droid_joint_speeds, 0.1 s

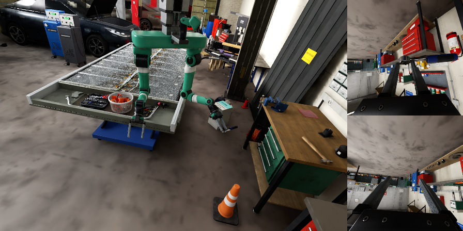R joints 20 -26 125 0 -43 0, 316 -315 238, 78 -28 -56, 34 94 0, 80. L joints 33 -10 110 31 -47 -35, 390 348 242, 86 12 -50, -14 99 0, 31. Torso joints 524. Base. Camera 1245 -444 1064, -76 32 -56, 33 94 9

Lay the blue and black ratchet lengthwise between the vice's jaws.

[0.00, 0.02, -0.01, 0.00, -0.01, 0.00, 0.00, -0.02, 0.01, -0.01, -0.01, 0.01, 0.02, 1.00, 0.000, 0.139, 0.189, 0.30]
